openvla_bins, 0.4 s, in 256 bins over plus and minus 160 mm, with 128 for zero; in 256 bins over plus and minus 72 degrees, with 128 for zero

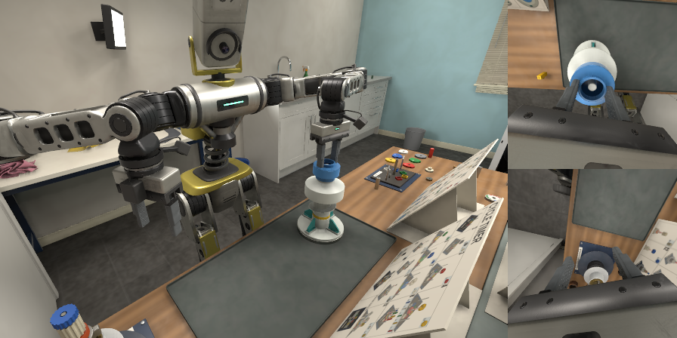R -186 108 480, 3 90 44, 93 14 -35, 70. L 223 -24 743, 4 90 43, -86 25 -45, 47. Base. Camera 578, -3 -90 -44

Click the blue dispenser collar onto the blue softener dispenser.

128 128 128 128 128 128 162 128 125 126 128 128 128 136 128 128 128
